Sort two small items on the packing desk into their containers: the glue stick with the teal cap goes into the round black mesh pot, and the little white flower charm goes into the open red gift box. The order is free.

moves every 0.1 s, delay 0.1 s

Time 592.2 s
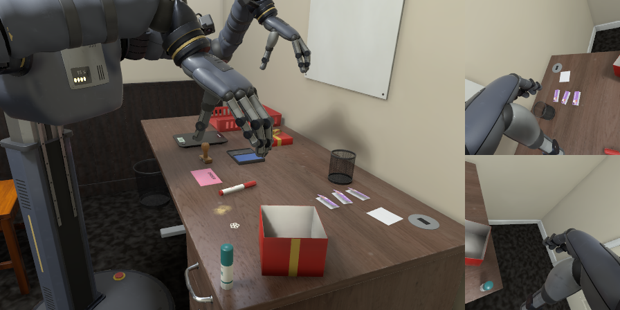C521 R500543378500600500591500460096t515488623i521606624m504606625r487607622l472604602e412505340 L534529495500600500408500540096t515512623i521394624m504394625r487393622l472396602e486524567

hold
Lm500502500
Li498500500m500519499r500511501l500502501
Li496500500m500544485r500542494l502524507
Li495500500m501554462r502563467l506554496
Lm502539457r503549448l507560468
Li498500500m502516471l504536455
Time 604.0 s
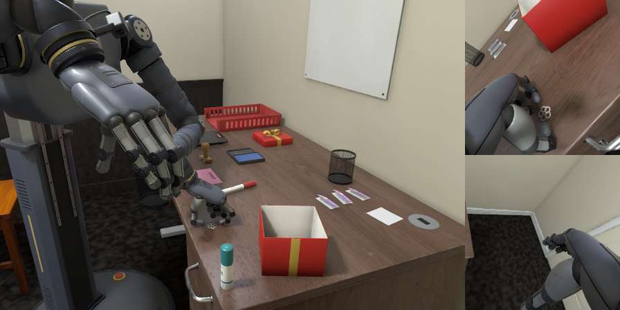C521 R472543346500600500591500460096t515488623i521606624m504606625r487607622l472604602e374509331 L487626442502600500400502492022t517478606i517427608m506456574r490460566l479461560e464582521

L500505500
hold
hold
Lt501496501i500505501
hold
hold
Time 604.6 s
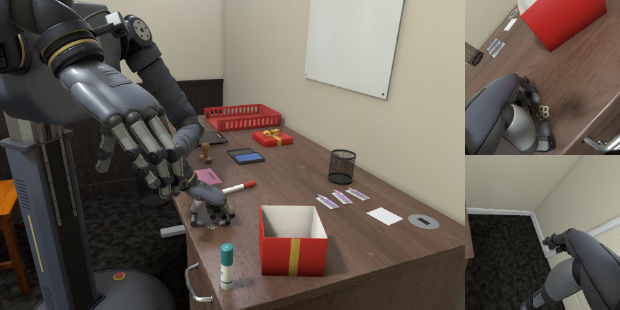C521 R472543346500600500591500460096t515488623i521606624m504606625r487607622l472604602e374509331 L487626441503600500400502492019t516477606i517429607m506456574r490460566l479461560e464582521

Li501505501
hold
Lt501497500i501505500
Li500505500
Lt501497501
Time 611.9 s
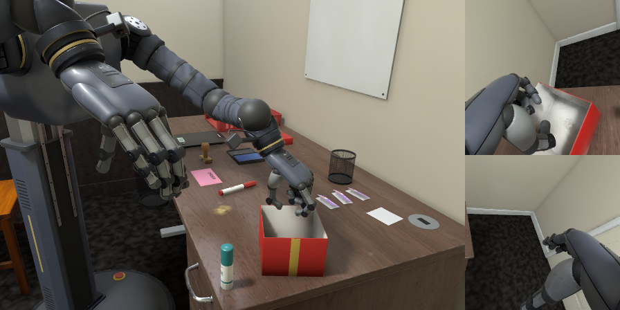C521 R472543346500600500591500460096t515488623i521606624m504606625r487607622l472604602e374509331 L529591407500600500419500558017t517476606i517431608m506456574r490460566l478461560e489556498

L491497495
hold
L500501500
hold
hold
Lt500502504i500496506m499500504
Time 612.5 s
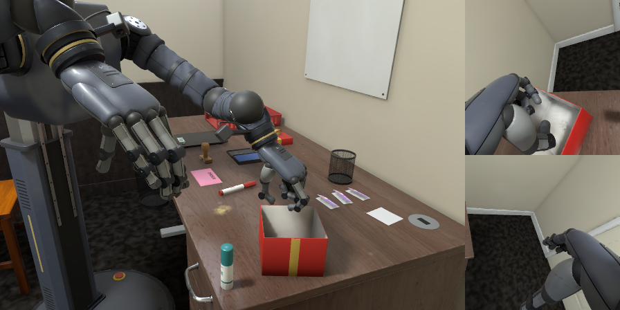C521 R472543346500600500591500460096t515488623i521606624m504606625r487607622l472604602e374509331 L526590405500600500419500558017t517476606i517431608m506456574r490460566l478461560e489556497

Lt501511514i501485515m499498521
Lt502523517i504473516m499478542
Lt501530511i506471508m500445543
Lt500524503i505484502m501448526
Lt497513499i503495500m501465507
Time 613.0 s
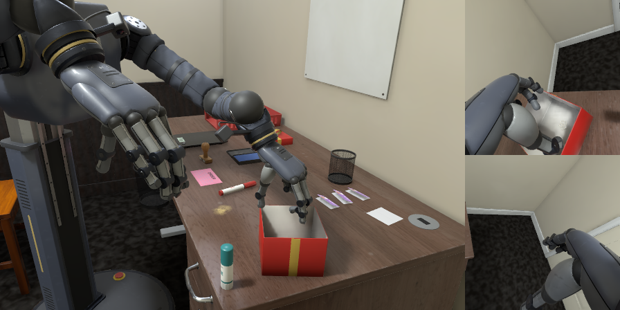C521 R472543346500600500591500460096t515488623i521606624m504606625r487607622l472604602e374509331 L526590405500600500419500558080t519504624i521398625m505419624r490460566l478461560e489556497

Lt497505499i502498499m501484500
hold
L499500500t499491501i500504500m500505499
L496500498500502500500t500483501i500510500m500512500
L492500495500504500500m500512500
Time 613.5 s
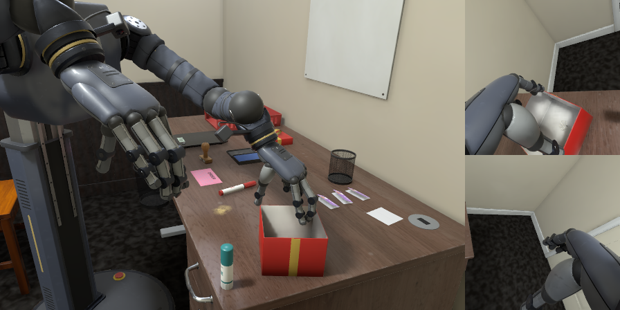C521 R472543346500600500591500460096t515488623i521606624m504606625r487607622l472604602e374509331 L526590405500600500419500559090t515506624i523402627m506400625r490460566l478461560e489556497

L489500493500506500500t500488500i500506498m500512500
L487500491500508500500t499486500i500508499m500512500
L485501490500509500500t499487500i500511500m500512500
L484501490500510500500t500495500i500513500m500511500
L484501490500511500500t500497500i500505500m500505500
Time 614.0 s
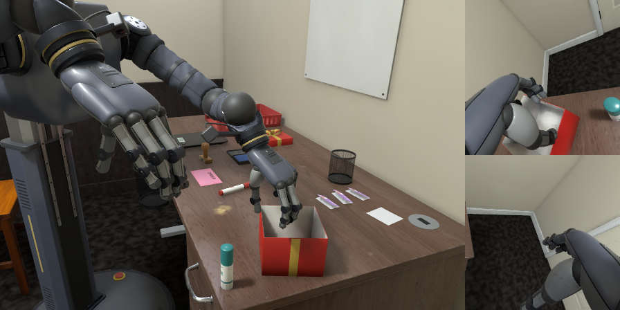C521 R472543346500600500591500460096t515488623i521606624m504606625r487607622l472604602e374509331 L519590400500600500428500569050t515484624i523417625m506420625r490460566l478461560e488556496

L484500490500511500500t500498500i500505500m500504500
L484500491500511500500t500498500i500501500m500501500
L484501491500511500500t500497500i500503500m500502500r500499498l501499498
L484501490500511500500t500499500i500501500r501500500l501500500
L484501489499510501500t500497500i500503500m500502500r500500499l501500499
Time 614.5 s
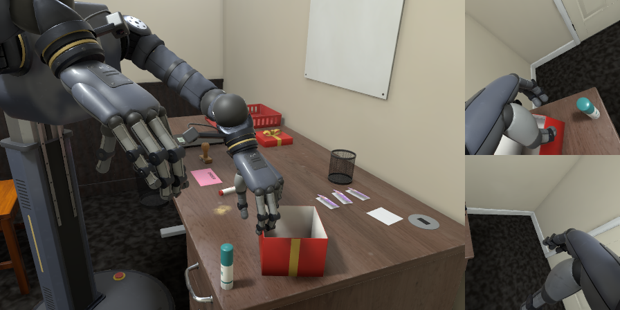C521 R472543346500600500591500460096t515488623i521606624m504606625r487607622l472604602e374509331 L510591395500600501445500583042t515481624i523424625m506425625r490460565l479461559e487556494

L484500489499510501500t500501500i500501500m500499500r500500501l500500501
L483501490500510500500t500501500m500499500
L484500490500507500500
L486500491500505500500
L489500493
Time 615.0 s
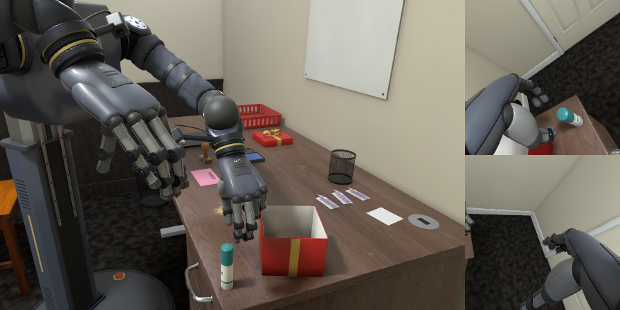C521 R472543346500600500591500460096t515488623i521606624m504606625r487607622l472604602e374509331 L501591389500600500459500591041t515481624i523425625m506425625r490460566l479461560e486556490

L491500495
hold
L499500500
hold
L500500500
L500501500
L500507500
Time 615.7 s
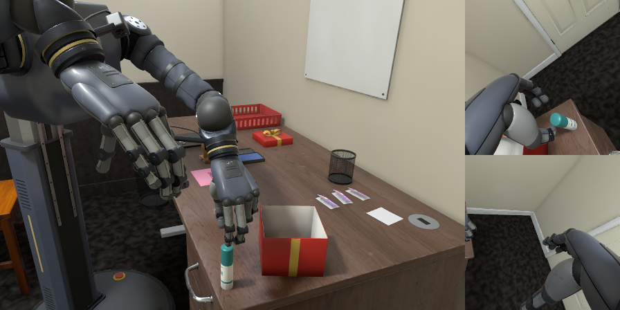C521 R472543346500600500591500460096t515488623i521606624m504606625r487607622l472604602e374509331 L498591387500600500461500592041t515481624i523425625m506425625r490460566l479461560e485557488

L501514501
L501517502e499504503
L500517502
L500514501
L500511500
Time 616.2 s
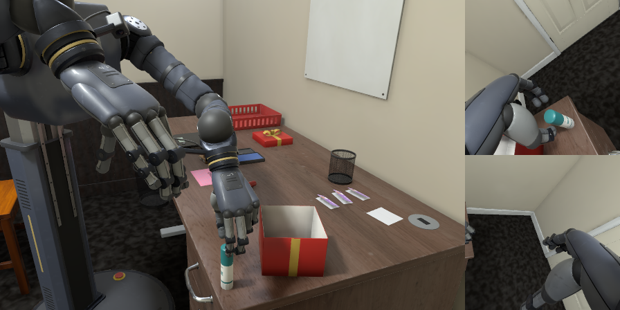C521 R472543346500600500591500460096t515488623i521606624m504606625r487607622l472604602e374509331 L498598387500600500461500592041t515481624i523425625m506425625r490460566l479461560e484559489

L500506500
hold
hold
L500500500t500496500i500504500m500504500
Lt500495500i500505500m500505500
Lt500495500i500505500m500505500
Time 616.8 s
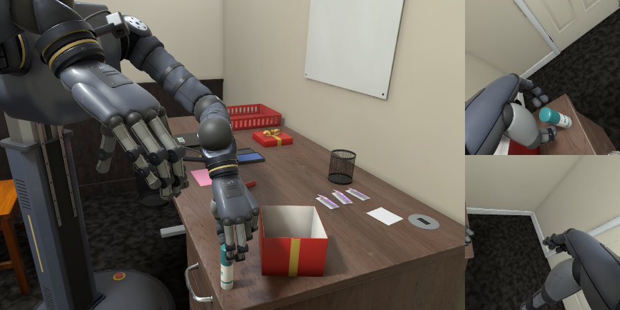C521 R472543346500600500591500460096t515488623i521606624m504606625r487607622l472604602e374509331 L498601387500600500461500592040t515481624i523426625m506426625r490460566l479461560e483560489

Lt500496500i500505500m500505500
Lt500496500i500505500m500505500
Lt500496500i500505500m500505500
Lt500496500i500505500m500505500
Lt500495500i500505500m500505500
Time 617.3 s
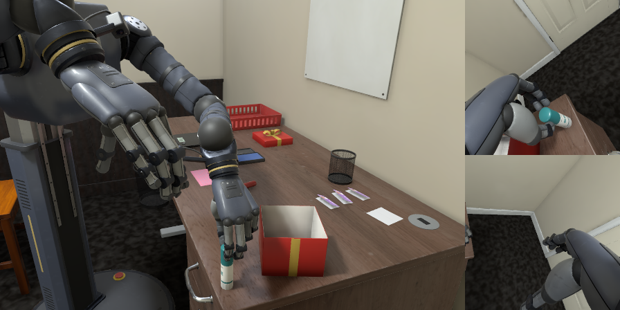C521 R472543346500600500591500460096t515488623i521606624m504606625r487607622l472604602e374509331 L498601387500600500461500592023t515473624i523436625m506435625r490460566l479461560e483560489

Lt500495500i500505500m500505500
Lt500499500i500501500m500501500
Lt501494498i500503499m500502499r500500499l500500499
Lt501489497i499505498m500503498r500500497l500500497
Lt501487497i499506498m500505498l501500497
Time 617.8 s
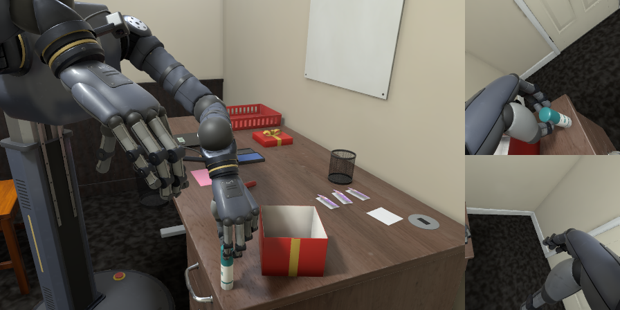C521 R472543346500600500591500460096t515488623i521606624m504606625r487607622l472604602e374509331 L498601387500600500461500592018t515471624i524438626m506438625r490460565l478461558e483560489

Lt501488497m500505498r500500497
Lt501488497i499507498m500506498r500500497l501499498
Ll501500498
Lr500500497l500500498
L500498500
L500490501r500499497l500500498
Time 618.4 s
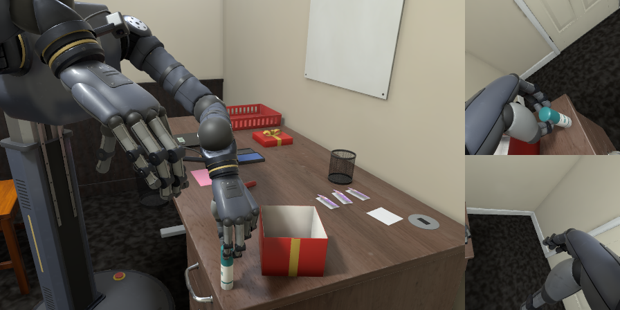C521 R472543346500600500591500460096t515488623i521606624m504606625r487607622l472604602e374509331 L498601387500600500461500592017t515471624i524438626m506438625r490460560l479460554e483560489

L501478502
L504465505500498500500r500499498l500499498
L507456510500495500500
L513456518500493500500
L519460526500492500500t502488497r499499499l500499499
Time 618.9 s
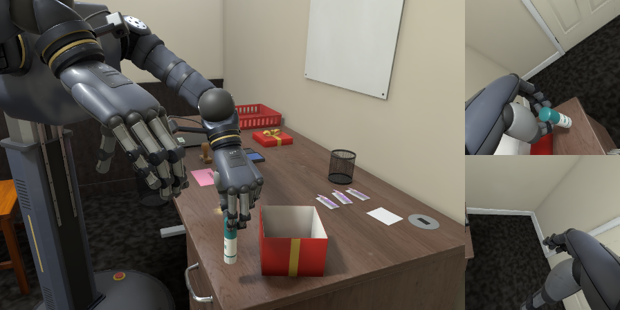C521 R472543346500600500591500460096t515488623i521606624m504606625r487607622l472604602e374509331 L501584390500600500456500590017t515471624i524438626m506438625r490459557l478459552e487555490

L525469533500492500500e516487524
L529479538500491500500
L532488541501491501500
L532495543501491501500
L532498543500490500500
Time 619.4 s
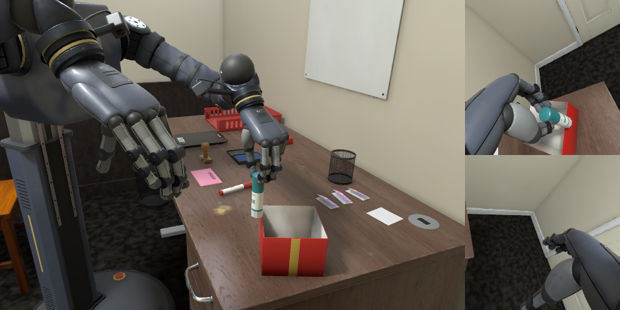C521 R472543346500600500591500460096t515488623i521606624m504606625r487607622l472604602e374509331 L516572411500600500442500581017t515471625i524438626m506439625r490458556l478458551e494550504

L532500543500490500500
L532500543500490500500
L532500543501490500500
L532500542501490500500
L532500542500490500500e499494530
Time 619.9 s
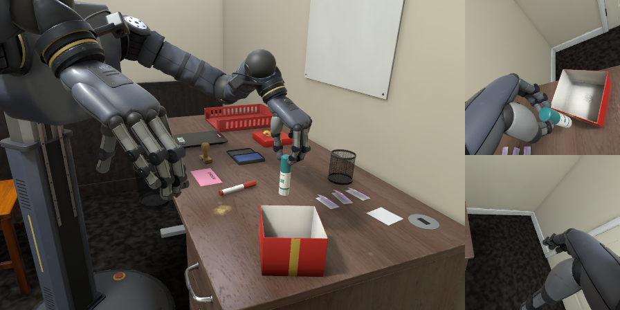C521 R472543346500600500591500460096t515488623i521606624m504606625r487607622l472604602e374509331 L535572437500600500426500567017t515471625i524438626m506439625r490458556l478458551e494550526

L532500543500489500500e499493529
L533500543500489500500e498494526
L532500543500490500500
L532499543501490500500
L532500543501490500500
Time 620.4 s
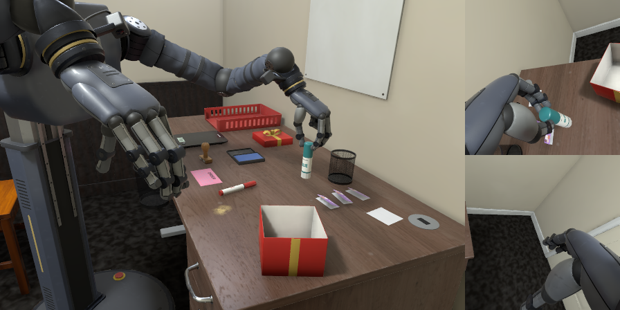C521 R472543346500600500591500460096t515488623i521606624m504606625r487607622l472604602e374509331 L552572462499600500414499551017t515471625i524438626m506439625r490458556l478458551e493546541

L532500542500490499500
L532500543500490499500
L532500543500490500500
L532499543500490500500
L532499543500491499500
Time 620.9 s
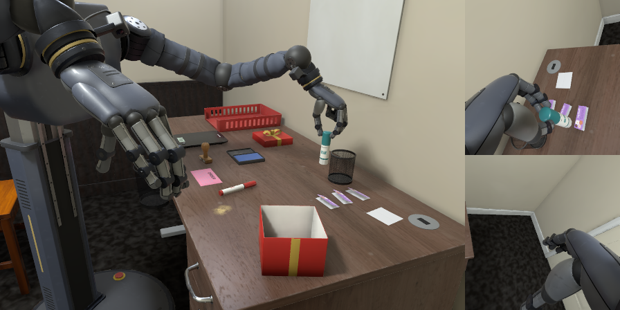C521 R472543346500600500591500460096t515488623i521606624m504606625r487607622l472604602e374509331 L570572486499600500406499533017t515471625i524438626m506439625r490458556l478458551e491543548

L532500542500491499500e502490506
L532500542501491500500
L531499541501492500500
L528500538500494499500
L522500529500496499500
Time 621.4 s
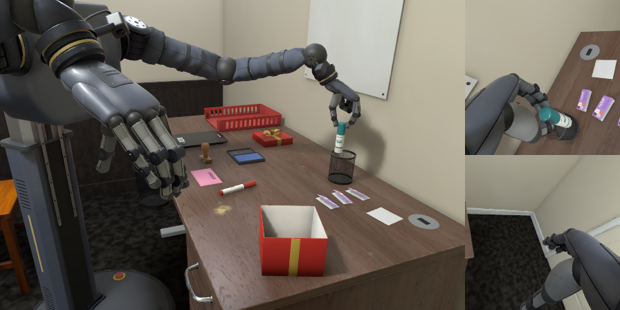C521 R472543346500600500591500460096t515488623i521606624m504606625r487607622l472604602e374509331 L586572507499600500402499519017t515471625i524438626m506439625r490458556l478458551e492539549

L515499520
L507499509
hold
hold
hold
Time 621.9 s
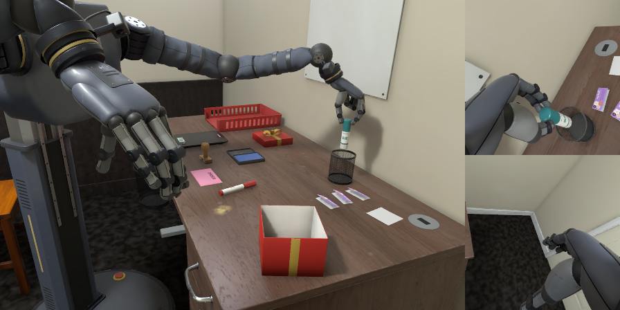C521 R472543346500600500591500460096t515488623i521606624m504606625r487607622l472604602e374509331 L591572514500600500401500517017t515471625i524438626m506439625r490458556l478458551e494537548

L500511501
L501524501
L501537500
L501544500
L500542500
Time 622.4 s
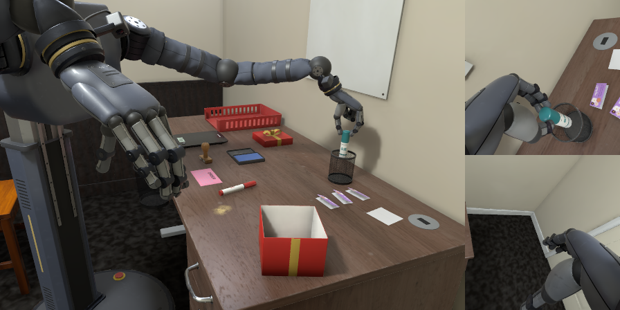C521 R472543346500600500591500460096t515488623i521606624m504606625r487607622l472604602e374509331 L591587515500600500401500517017t515471625i524438626m506439625r490458556l478458551e492542546

L500533500
L500524500
L499517500
L500509501
hold
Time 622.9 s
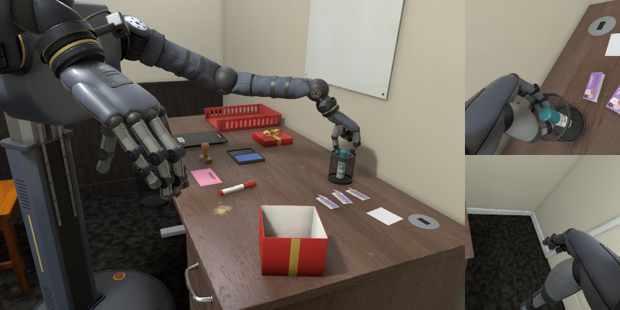C521 R472543346500600500591500460096t515488623i521606624m504606625r487607622l472604602e374509331 L591599515500600500401500517017t515471625i524438626m506439625r490458556l478458551e491546544

hold
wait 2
Lt500491497i499505498m500504498r500499500
Lt500497499i500502499m500501499
Lt500501500i500499500m500499500r500501500
Lt500502500i500498500m500498500r500501500
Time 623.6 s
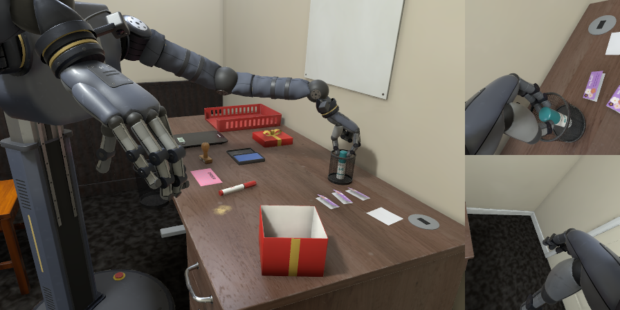C521 R472543346500600500591500460096t515488623i521606624m504606625r487607622l472604602e374509331 L591599515500600500401500517018t515472624i524438625m507438625r490457556l478458551e491547544

Lt500503500i500496500m500497500
Lt500504500i500496500m500496500
Lt500502500i500495500m500495500r500500503l500501504
Lr500501504l500501503
L500499500r500501507l501502506
